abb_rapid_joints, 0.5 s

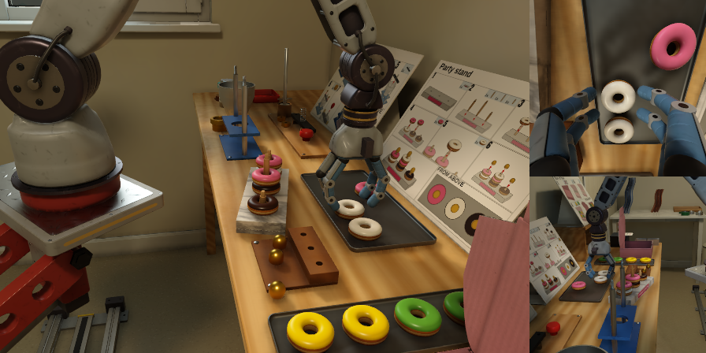R joints 45 36 113 0 31 -5, 644 -361 42, 0 0 -100, 77 -64 0, 57, tips 19 -37 146, 18 36 146, -18 36 146, -18 -36 147. Torso joints 398. Base. Camera -20 -662 402, 72 56 -41, 62 -79 2
MoveAbsJ [45.3,36.1,113.2,0.0,30.7,-5.5], vmax, fine, tool0;
g_MoveTo 56.8;
Set_thumb [18.6,-36.7,146.0];
Set_index [18.4,36.1,146.2];
Set_middle [-18.4,36.3,146.1];
Set_ring [-18.4,-36.3,146.5];
Set_torso [397.6];
Set_base [0.0,0.0,0.0];

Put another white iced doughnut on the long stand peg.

MoveAbsJ [45.2,38.2,113.3,0.0,28.4,-5.5], vmax, fine, tool0;
g_MoveTo 40.4;
Set_thumb [18.6,-27.3,146.0];
Set_index [18.4,29.1,146.8];
Set_middle [-18.4,27.7,146.2];
Set_ring [-18.4,-26.7,146.6];
Set_base [-0.2,-0.2,0.0];
